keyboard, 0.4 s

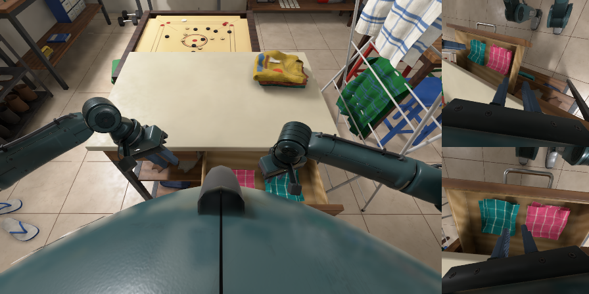R 160 553 276, 2 100 7, -95 4 -31, 25. L -145 485 288, 46 89 -1, -89 46 0, 28. Base. Head 0 55. Camera 1353, 0 82 57, 100 0 0

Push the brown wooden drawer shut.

R> a5 r12 s25 i2 q15 l1
